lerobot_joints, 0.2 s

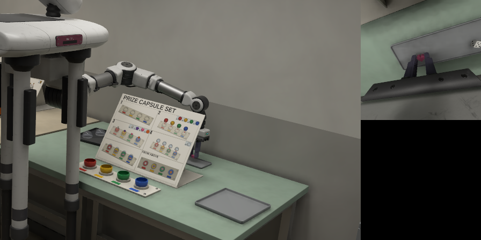R joints 5 100 104 88 79 77 -78, 626 -414 899, 0 0 -100, 21 98 0, 20. Torso joints 665. Base. Camera -1321 -1204 1610, 88 39 -26, 43 -90 10
{"j1.pos": 4.7, "j2.pos": 100.0, "j3.pos": 104.0, "j4.pos": 87.9, "j5.pos": 79.2, "j6.pos": 76.9, "j7.pos": -77.9, "grip.pos": 18, "t1.pos": 665.1, "forward.pos": 0.0, "left.pos": 0.0, "turn_left.pos": 0.0}

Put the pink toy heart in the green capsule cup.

{"j1.pos": 4.1, "j2.pos": 103.3, "j3.pos": 101.0, "j4.pos": 88.1, "j5.pos": 76.2, "j6.pos": 80.0, "j7.pos": -77.4, "grip.pos": 16, "t1.pos": 665.1, "forward.pos": -0.1, "left.pos": 0.0, "turn_left.pos": 0.0}
